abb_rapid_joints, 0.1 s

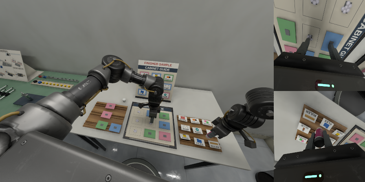R joints 103 50 -120 127 -70 -4 119, 408 -330 105, 0 0 -100, -71 71 0, 25. L joints 87 0 -112 87 -65 3 93, 461 5 22, -10 -6 -99, 99 10 -10, 63. Torso joints 747. Base. Head 16 47. Camera 125 22 638, 66 19 -73, 28 -96 0
T_ROB_R: MoveAbsJ [103.4,50.0,-119.5,126.8,-69.5,-4.3,118.6], vmax, fine, tool0;
T_ROB_R: g_MoveTo 24.9;
T_ROB_L: MoveAbsJ [86.6,0.4,-111.7,87.4,-65.3,3.4,93.0], vmax, fine, tool0;
T_ROB_L: g_MoveTo 62.5;
Set_torso [747.0];
Set_base [0.0,0.0,0.0];
Set_head [16.1,46.9];

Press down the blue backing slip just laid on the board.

T_ROB_R: MoveAbsJ [103.4,49.9,-119.5,126.4,-69.6,-4.0,118.4], vmax, fine, tool0;
T_ROB_R: g_MoveTo 0.0;
T_ROB_L: MoveAbsJ [85.9,0.5,-112.0,86.0,-64.7,4.4,91.7], vmax, fine, tool0;
T_ROB_L: g_MoveTo 63.3;
